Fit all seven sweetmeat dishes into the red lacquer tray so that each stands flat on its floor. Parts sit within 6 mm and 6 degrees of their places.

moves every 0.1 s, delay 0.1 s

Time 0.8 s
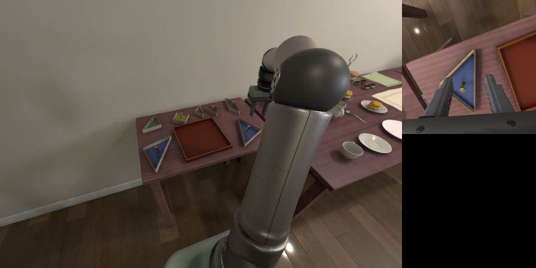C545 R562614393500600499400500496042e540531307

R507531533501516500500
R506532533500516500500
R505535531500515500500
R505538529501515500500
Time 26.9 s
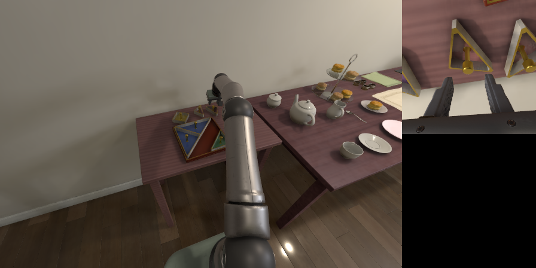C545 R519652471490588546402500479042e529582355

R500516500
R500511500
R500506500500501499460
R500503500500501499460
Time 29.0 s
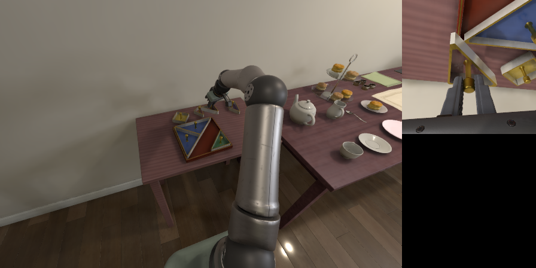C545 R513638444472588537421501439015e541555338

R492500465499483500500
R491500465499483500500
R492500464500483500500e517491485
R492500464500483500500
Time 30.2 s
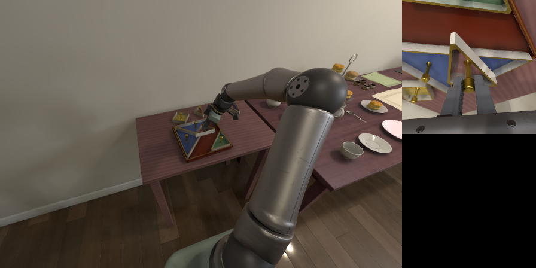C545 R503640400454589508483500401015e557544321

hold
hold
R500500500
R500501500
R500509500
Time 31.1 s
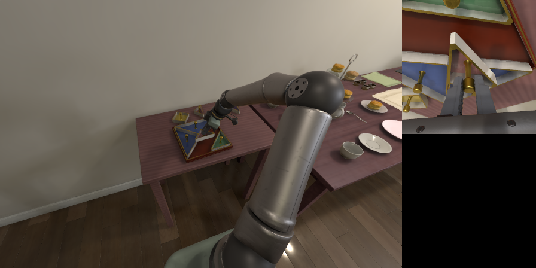C545 R502648399454588508484500401015e558547324

R500518500
R500513500
R500508500
hold
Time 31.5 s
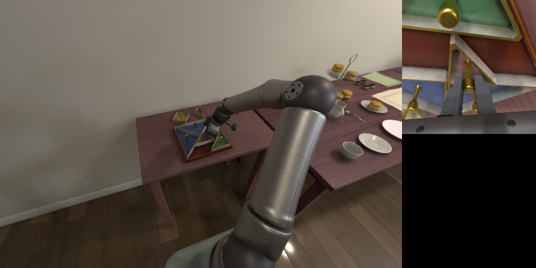C545 R502656399454589508484500401015e559551327

hold
hold
R500500500500499500527
hold
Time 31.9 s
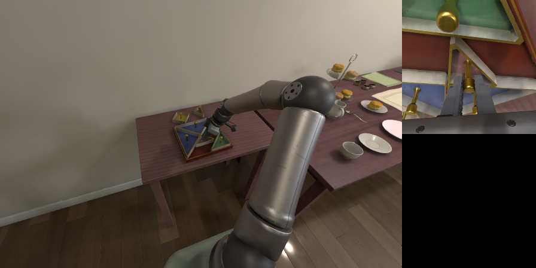C545 R502657399454589508485500401015e559551328

hold
hold
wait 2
R500491500
R499482502500501500500
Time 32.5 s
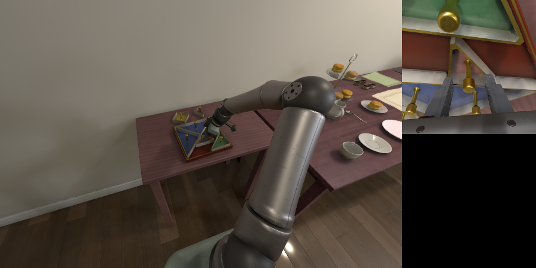C545 R502656399454589507485500401042e559552328

R491476513500505499500
R482476526499509498500
R476484534499511498500
R474493539499512498500
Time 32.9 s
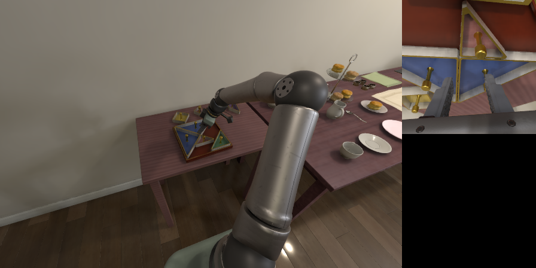C545 R497646407457589511476500403042e553548327

R473498541499513497500
R472500541499514497500
R473500540499514497500
R473500541499513497500
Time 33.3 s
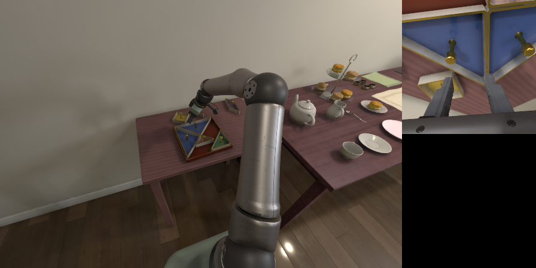C545 R485645425463591517457499410042e539554337

R472501541499513497500
R473503540499513497500
R475506537499512498500
R479510532499511498500
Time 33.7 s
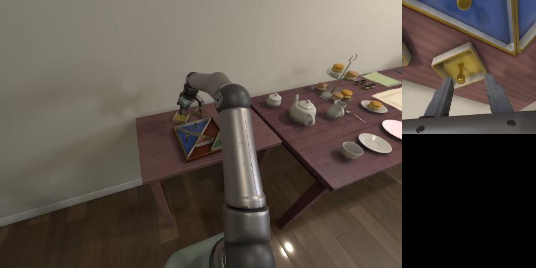C545 R474646440470593521442499419042e522566347

R487512521500508499500
R493511510
R499506504501501500500
hold
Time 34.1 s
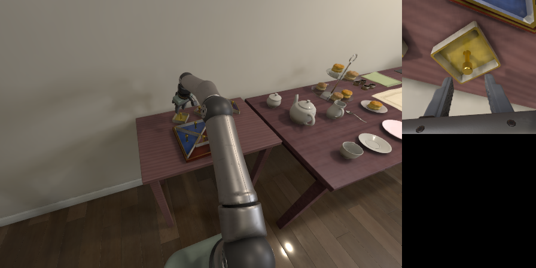C545 R467651450474594523433500426042e512579353

hold
hold
R500507500
R500513500
R501516500
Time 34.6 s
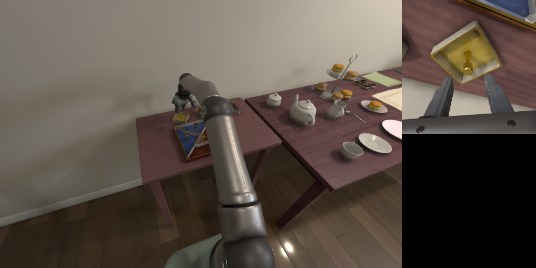C545 R467652450474594524433500426042e512580353

R501515500
R500511500
R500506500500500500460
R500503500500500500460
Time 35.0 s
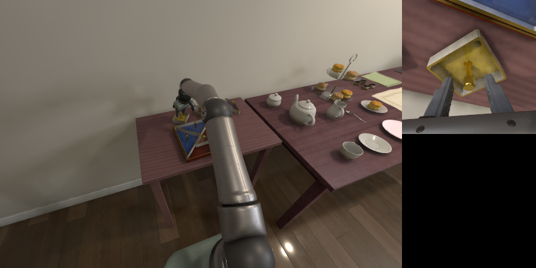C545 R467658450474594523433500426042e512582354

R500502500500500500476
hold
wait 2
R500494500
R500484500
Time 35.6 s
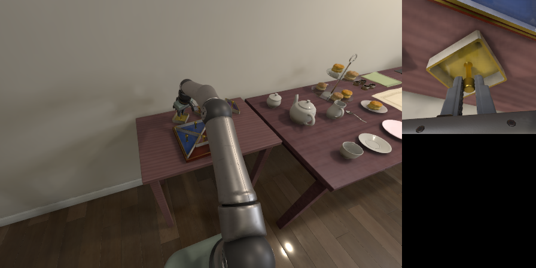C545 R467659450474594523433500426015e512582354

R502468499
R506458495
R518461485500502500500
R530472476500503500500
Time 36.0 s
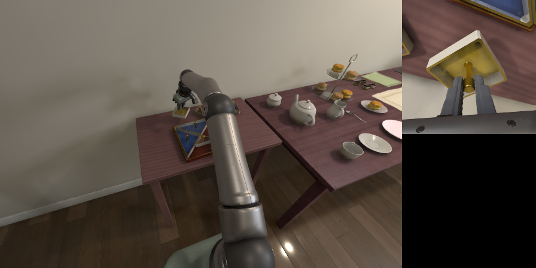C545 R469647449475594524433500426015e513576351

R538484470500503500500
R540494468499504500500
R541498467499504500500
R542499467500504500500
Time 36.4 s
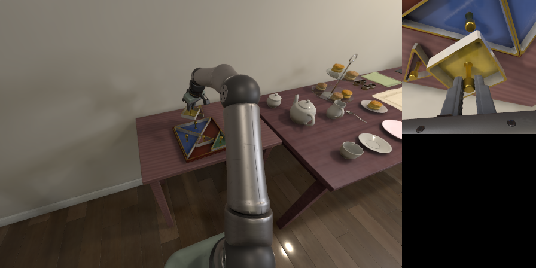C545 R486639435476594525428500431015e524557340

R542500467500504500500
R540501467499503500500
R536502470499503500500
R531503475500503500500
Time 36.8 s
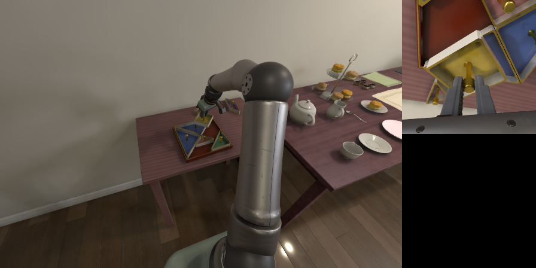C545 R505639421477594527424500435015e534544328

R521505484
R512505491
R504504496
R501501499500501500500
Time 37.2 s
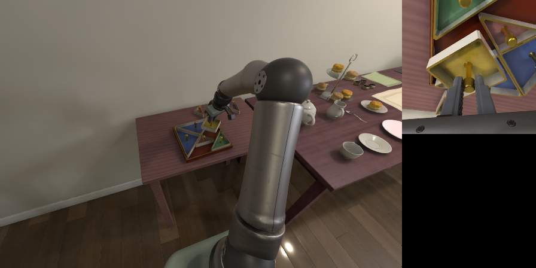C545 R513641414478594527423500436015e539540321

hold
hold
R500508500
R500518500
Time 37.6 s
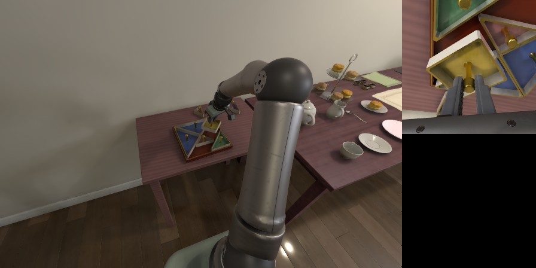C545 R513641414478594527422500437015e539540321

R500523500
R500523500
R500521500
R501518500
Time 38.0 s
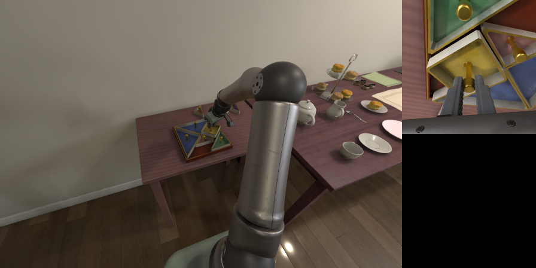C545 R513650414478594527422500437015e540543326

R500513500
R500508500
hold
hold
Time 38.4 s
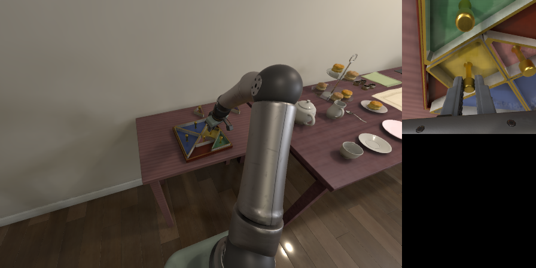C545 R513657414478594527422500437015e540546328

R500500500
hold
R500500500500499500527
hold
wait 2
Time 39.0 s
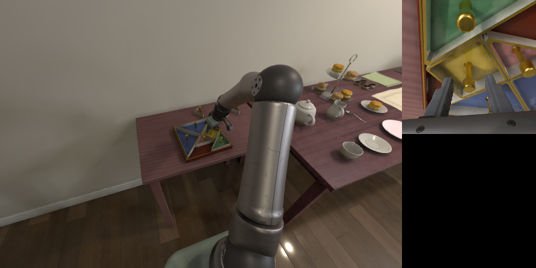C545 R513657414478594527423500436042e540546329

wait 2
R500491500
R499482503500501500500
R495476517501504500500
R490476532501506501500
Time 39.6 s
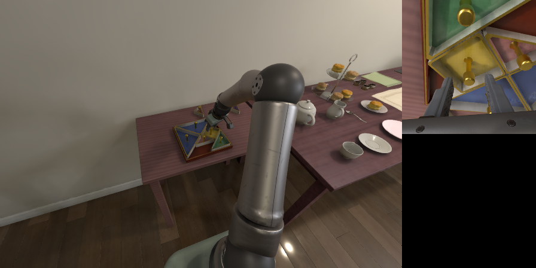C545 R513654414478594527423500436042e540544327

R486484543502508502500
R485493549503510502500
R484498551503510502500
R484500551504510502500
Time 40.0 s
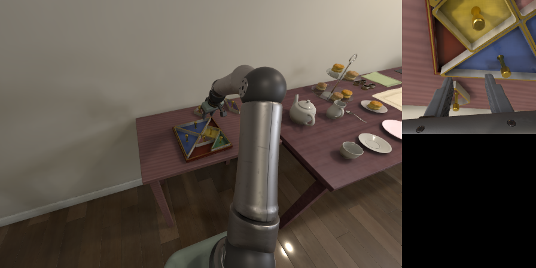C545 R507646433479592532415500447042e533550334

R485501551504510502500
R485502550504510501500
R486506547504510501500
R487510540504508501500
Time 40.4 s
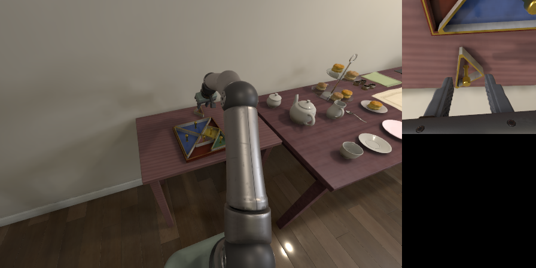C545 R500646455483590540408500460042e524566347

R492512526503505501500
R496511513
R500507505501501500500
hold
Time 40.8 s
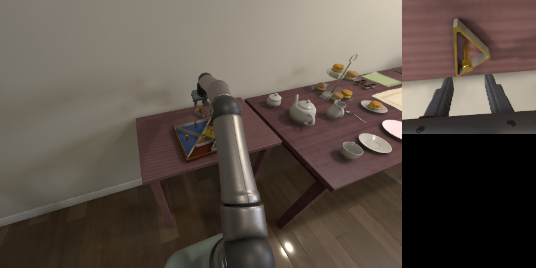C545 R496650467485588544405500468042e519580354

hold
R500500500
R500501500
R500506500
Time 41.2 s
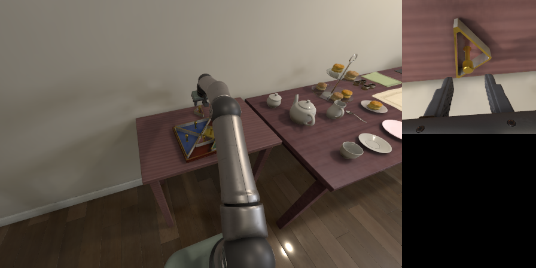C545 R497651468485588545405500468042e519580354

R500512500
R500516500
R500515500
R500511500
